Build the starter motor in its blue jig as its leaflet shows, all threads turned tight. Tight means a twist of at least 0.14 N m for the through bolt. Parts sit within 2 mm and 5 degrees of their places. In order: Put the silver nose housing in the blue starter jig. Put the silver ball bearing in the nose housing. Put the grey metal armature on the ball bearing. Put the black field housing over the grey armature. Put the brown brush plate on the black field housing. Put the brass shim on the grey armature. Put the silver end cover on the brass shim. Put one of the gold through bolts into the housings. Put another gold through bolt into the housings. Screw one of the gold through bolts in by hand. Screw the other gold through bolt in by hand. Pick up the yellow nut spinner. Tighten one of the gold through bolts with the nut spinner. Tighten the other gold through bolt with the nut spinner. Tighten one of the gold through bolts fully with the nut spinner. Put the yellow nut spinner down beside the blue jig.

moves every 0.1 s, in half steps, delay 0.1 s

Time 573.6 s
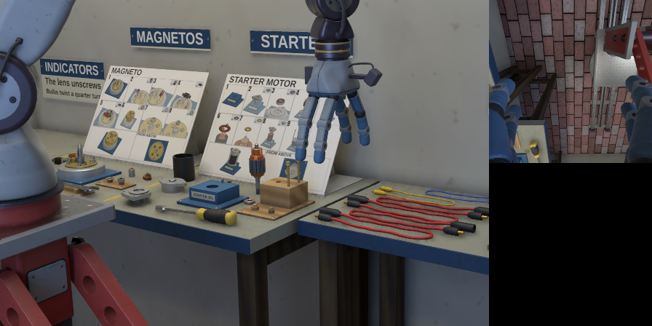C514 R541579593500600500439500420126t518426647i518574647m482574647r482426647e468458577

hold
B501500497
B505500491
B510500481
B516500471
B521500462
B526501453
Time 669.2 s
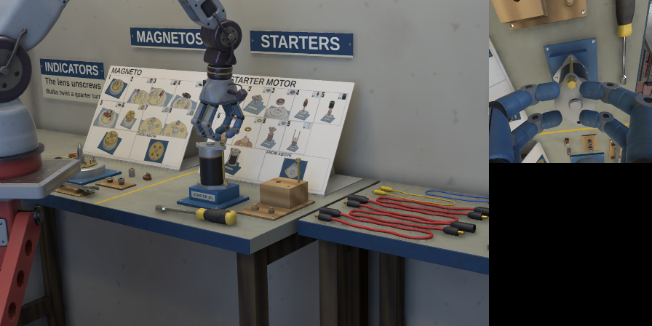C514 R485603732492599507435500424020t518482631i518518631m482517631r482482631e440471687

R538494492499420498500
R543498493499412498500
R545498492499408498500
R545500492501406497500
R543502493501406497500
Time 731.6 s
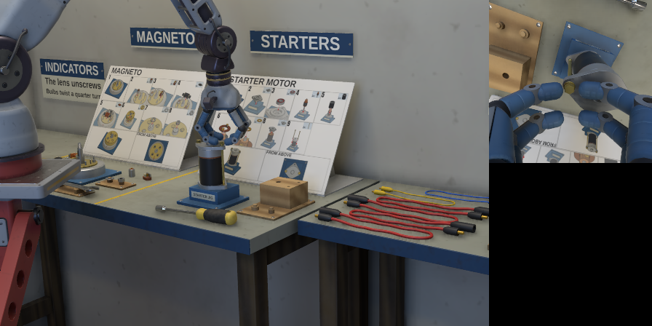C514 R488607733504599510405500531013t518487630i518515631m482515631r482486631e440472688

Rt500502500i500495500m500495500r500505500
Rt500503500i500495500m500495500r500505500
Rt500498500i500499500m500495500r500505500
Ri500500499m500495500r500505500
Rt500500499i500498499m500499500r500501500
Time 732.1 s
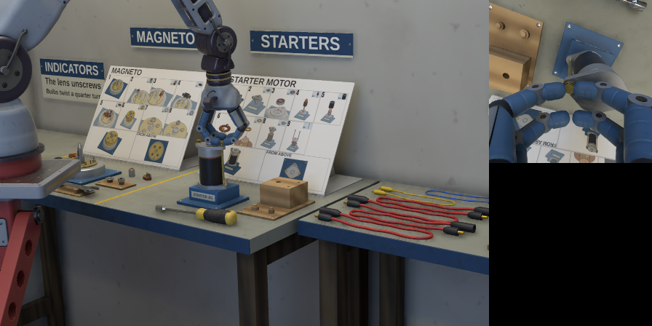C514 R488607733504599510405500531008t518487631i518511631m482508631r482493631e440472688

Rt500509495i500487492m500490493r500510493
Rt500516490i500477484m500481484r500519484
Rt500519487i500471477m500475478r500525478
Rm500476480
R502500499500502500500t500520486i500470476m500475480
R503502498500514500500r500524481
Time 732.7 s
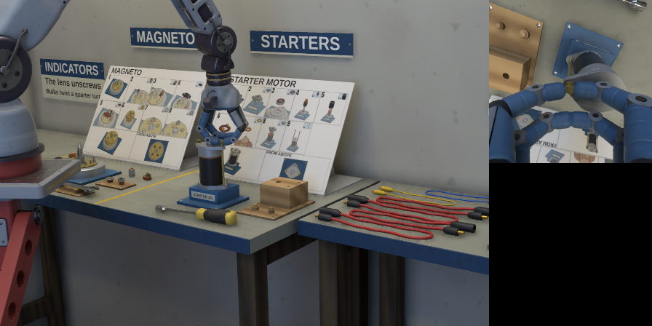C514 R488607733504599510405500531007t518488631i518511631m482505628r482495629e440471688

R506502498500534500500
R508502495500564500500
R512502492502590499500
R511502488502604499500
R510502486500608500500
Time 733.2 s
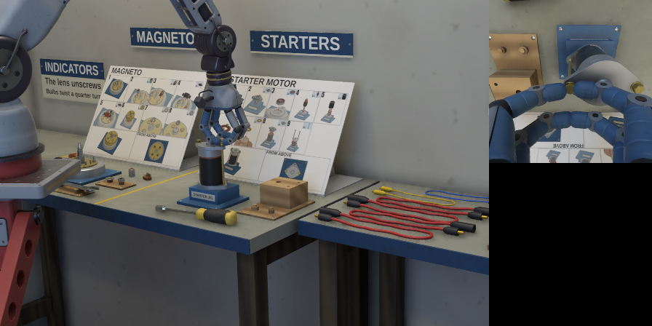C514 R490607732507599508425500566007t518489631i518512632m482505629r482495629e439471688

R507502486500608500500
R504502483500610500500
R501502483502614499500
R496502483500616500500
R495502484500618500500
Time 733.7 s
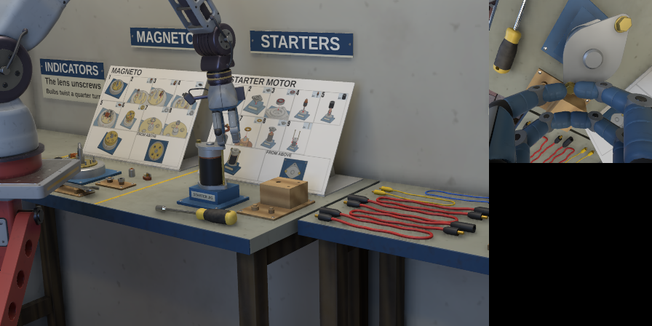C514 R491607728511599499512500599007t518489631i518512632m482505629r482495629e439472689

R490502485500618500500
R487502487502618499500
R485502491500618500500
R484502494500618500500
R483502496500618500500
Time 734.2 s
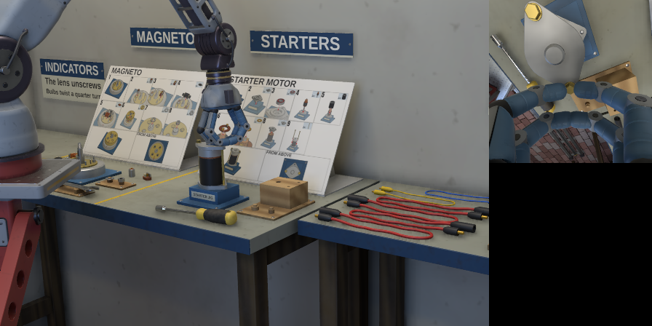C514 R488607724504599491592500540007t518489631i518512632m482505629r482495629e440472689

R482502502500618500500
R483502504500618500500
R484502508500618500500
R486500511500618500500
R490500514501618502500
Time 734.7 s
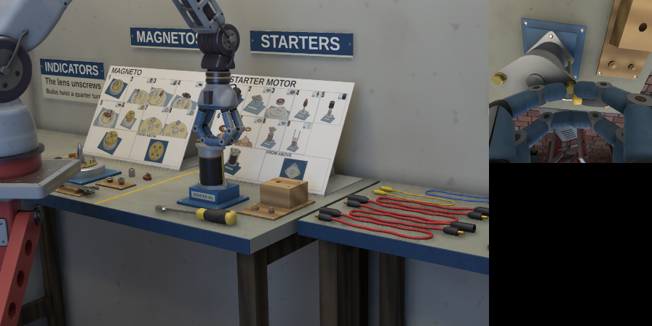C514 R483607725494599492574499433007t518489631i518511632m482505629r482495629e441473689

R494500516501618502500t501519485i499469474r500524480
R496500517500618500500
R499500517500618500500
R504500517502618499500
R508500516500618500500
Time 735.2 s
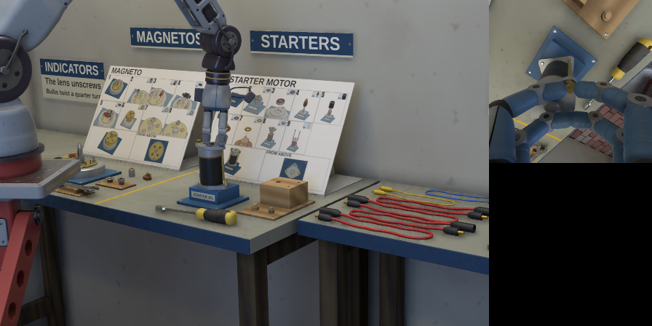C514 R482607730490599502479500402007t519489631i518511632m482505629r482495629e441473688

R509500513500600500500
R507500507500566500500
R505500504500534500500t500510493i499482489m500486491r500514491
Rt500499500i500499500m500499500r500501500
Ri500501500m500500501r500500501
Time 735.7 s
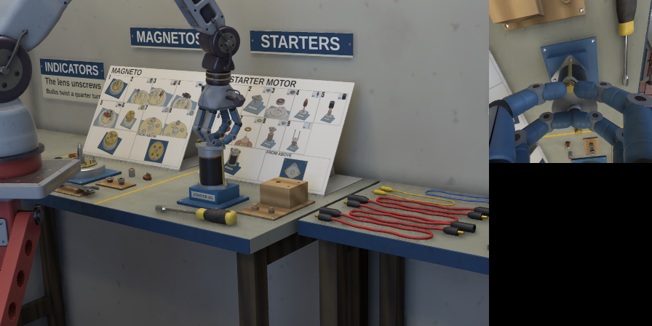C514 R483607732493599508425500433007t519489631i518511632m482505629r482495629e441472688

Rt500499500m500501500r500499500
Rt500499500
Rt500498500i500501500m500500499r500500499
Rt500495500i500505500m500504499r500496499
Ri500506499m500508500r500492500
Rt500498500i500503499
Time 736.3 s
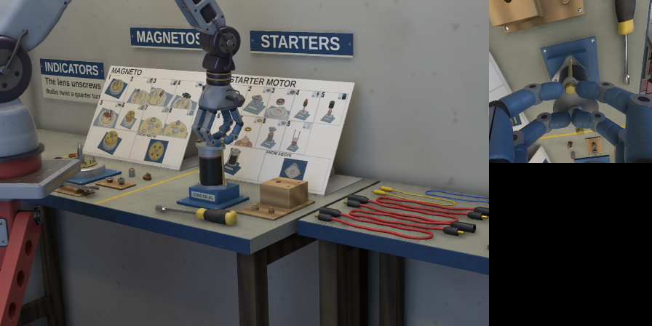C514 R484607732493599508426500433017t519484631i518516632m482510629r482490629e441472688

Rm500505501r500494501
Ri500499499m500503501
hold
R498500497500476500500
R493500493500434500500
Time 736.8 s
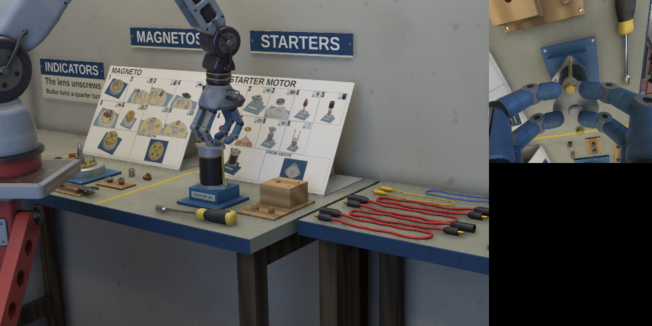C514 R483607732493599507429500429017t519483631i518516631m482516630r482484630e441472688

R491500487500400500500
R493500485500388500500t500501499
R496500483500386500500
R501502483500386500500
R502502482500384500500
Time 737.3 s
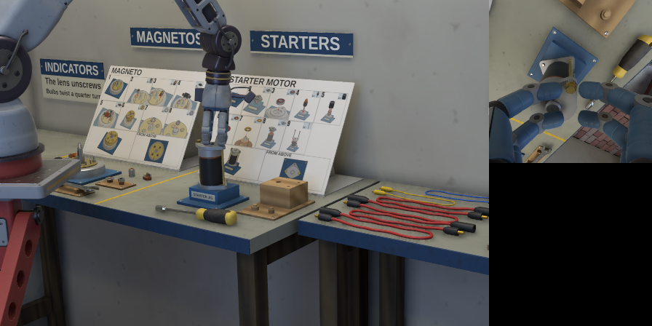C514 R482607728490599498516500401016t519484630i518516631m482516630r482484630e441473689

R506500484500386500500
R510500486500386500500
R514500489500386500500
R513500491500386500500
R515500493499386498500
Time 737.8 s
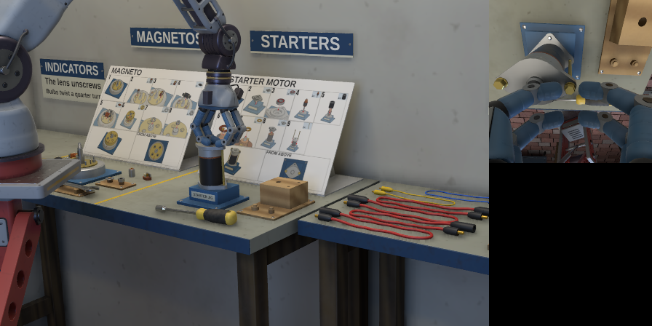C514 R485607724496599491592500462016t519484630i518516631m482516630r482484630e440473689

R518500498499386498500
R517500501500386500500
R516498506500386500500
R514500507500386500500
R513500513500384500500
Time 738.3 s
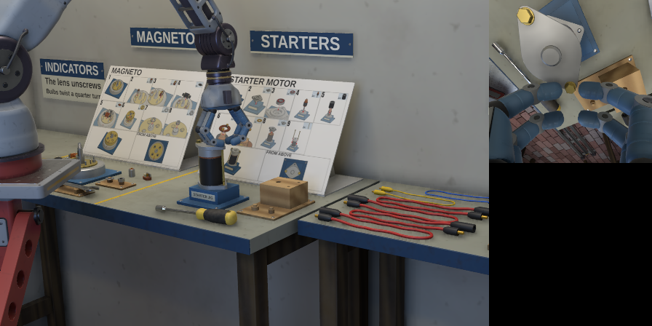C514 R489607725506599492581500558016t519484630i518516631m482516630r482484630e439472689

R510500512500384500500
R507498515499386498500
R505500516499386498500
R502500518500386500500
R498500516500388500500
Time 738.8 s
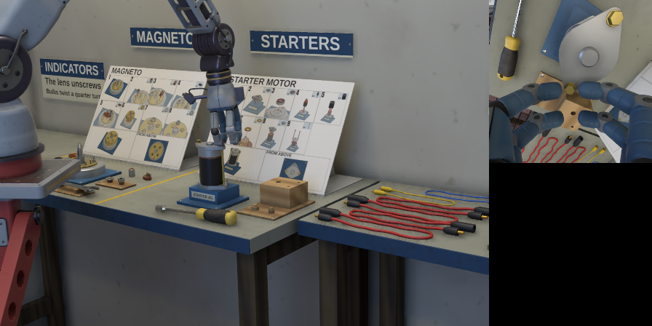C514 R491607729511599501494500600016t519484630i518516631m482516630r482484630e439472689

R495500515500390500500
R493500514500392500500
R491500513500392500500
R488500510500390500500
R488500508500402500500
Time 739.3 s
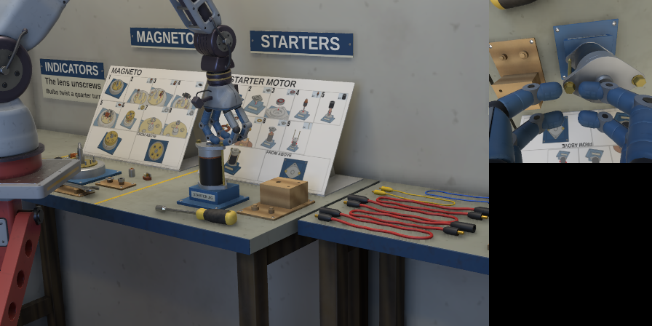C514 R489607733505599509414500552016t519484630i518516631m482516630r482484630e440471688

R493500504500442500500
R498500501500478500500
hold
hold
R499500498500502500500
R499502498500504500500t500501500i500498500m500499500r500501500
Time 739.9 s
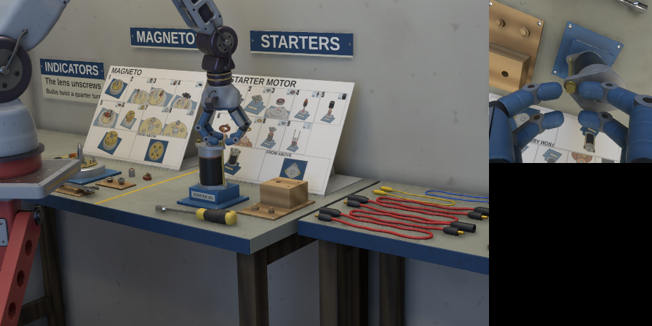C514 R488607733503599510404500528016t519484630i518516631m482516630r482484630e440472688

Rt500505500i500495500m500495500r500505500
Ri500495500
Ri500495500m500495500r500505500
Rt500498500i500495500m500495500r500505500
Ri500500499m500495500r500505500
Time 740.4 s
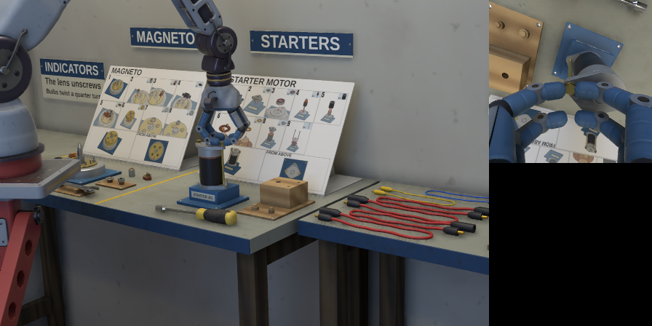C514 R488607733503599510404500529008t519488631i518512631m482511630r482489630e440472688

Ri500500499m500495500r500505500
Ri500499499m500498500r500502500
Rt500508496i500487494m500491494r500509494
Rt500515491i500477485m500481485r500519485
Rt500518487i500471477m500475478r500525478
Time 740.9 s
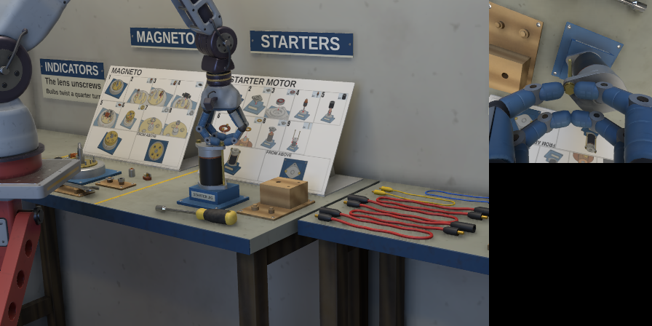C514 R488607733503599510404500529006t519489629i518511631m482506630r482494629e440472688

Rt500517488r500524480
R500500500499502498500t499518487i500470476m500475480r500524480
R502500499499516498500t499518488
R506500498500534500500
R509500496500564500500
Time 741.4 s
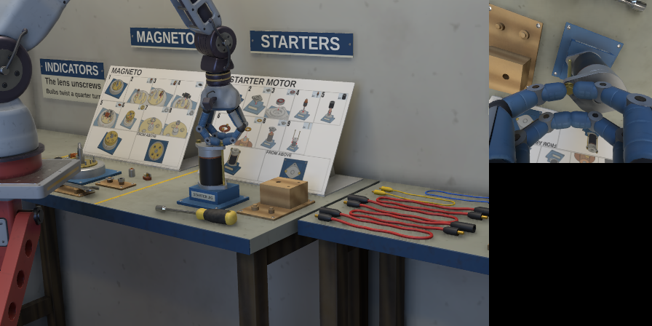C514 R488607733504599510407500536006t518489630i518511631m482505629r482495629e440471688

R512502492500590500500
R512502490500604500500
R510502486500608500500
R507502486500610500500
R505502482500610500500
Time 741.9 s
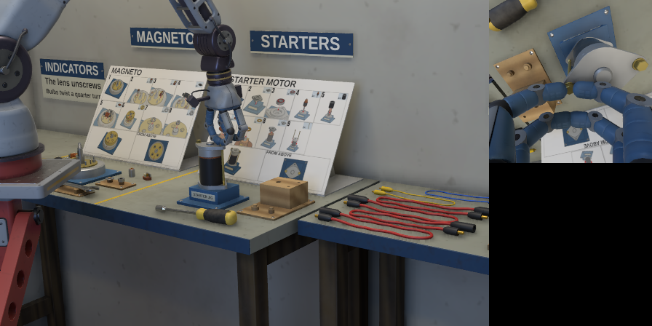C514 R491607730510599504463500593006t518489630i518511632m482505629r482495629e439472688

R501502483500612500500
R498502482499616498500
R494502483499618498500
R489500483500618500500
R486502485500618500500
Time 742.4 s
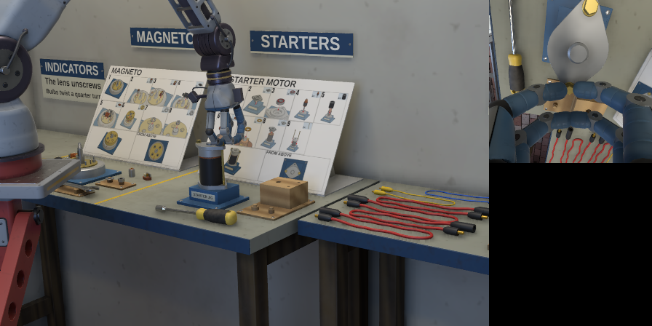C514 R490607726509599494559500581006t518489630i518511632m482505629r482495629e439472689

R485502488500618500500
R483502492500620500500i500470474
R481500496500620500500
R481500500501618502500
R481500503501618502500
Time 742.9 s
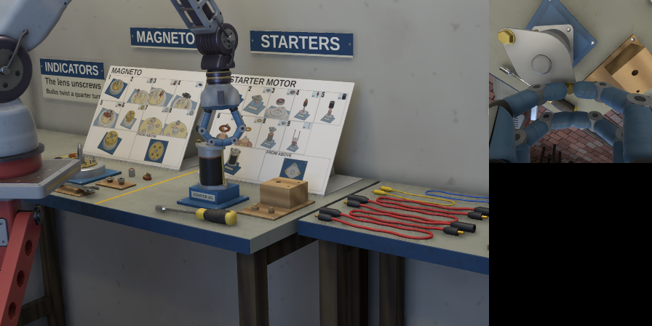C514 R486607724500599489599499489006t518489630i518511632m482505629r482495629e440473689

R483500506500618500500
R485500510500618500500
R487500513500618500500
R491500515501618502500
R495500518501618502500
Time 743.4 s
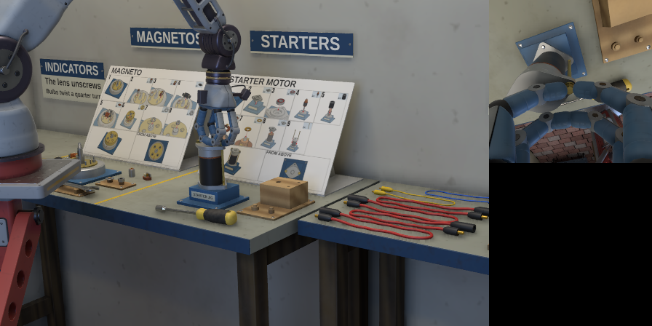C514 R482607727491599495540499408006t518489630i518511632m482505629r482495629e441473689

R498500518502618499500
R500500519500618500500
R505500518500618500500
R507500515500600500500
R504500509502566499500
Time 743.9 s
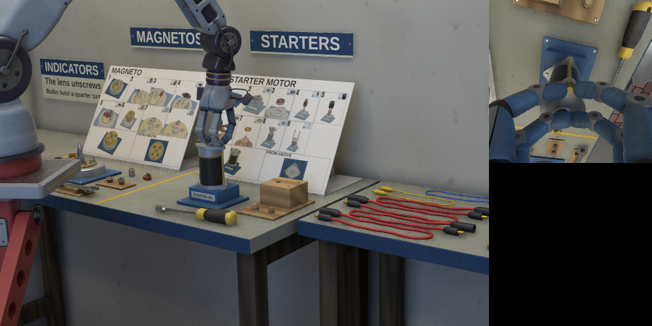C514 R483607731491599505442499419005t518489630i518511632m482505629r482495629e441473688

R503500505502534499500t500510494i500482488m500486491r500514491
Rt500501500i500499500m500499500r500501500
Rt500499500i500501500m500500501r500500501
Rm500501500r500499500
Rt500499500i500501500
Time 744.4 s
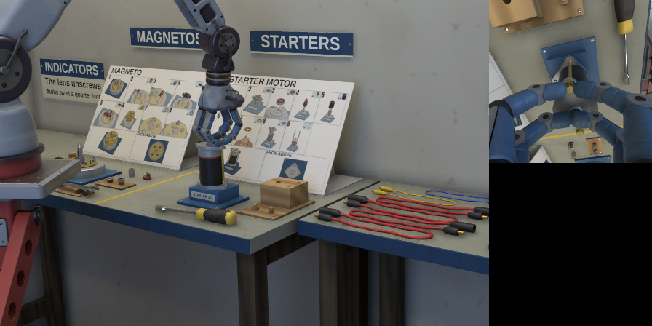C514 R483607732493599508425500434007t518488631i518512632m482506630r482493630e441472688

Rt500498500i500501500m500500499r500500499
Rt500494499i500505499m500504499r500496499
Rt500493500i500505499m500508500r500492500
Rt500497500r500492501
Rt500501500i500501499m500506501
Rt500502500
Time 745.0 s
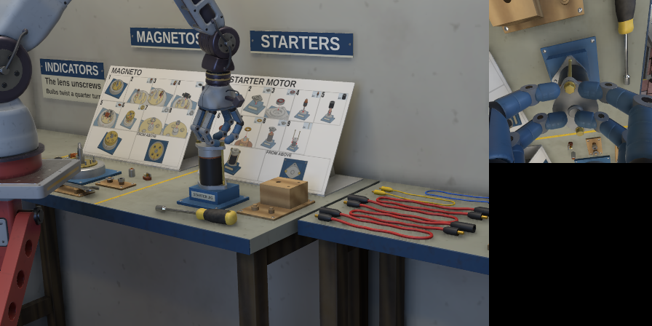C514 R483607732493599508425500434019t518482631i518517631m482514630r482486630e441472688

hold
R498500497500476500500
R493500493500434500500
R492500488500400500500
R493500485498386501500
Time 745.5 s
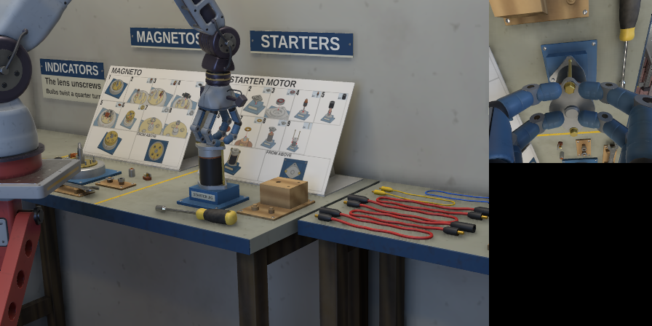C514 R482607731491599506448500415017t518484630i518516631m482516630r482485630e441473688

R496500483500386500500
R501500483500386500500
R502500482500386500500
R507500486500386500500
R510500486500386500500
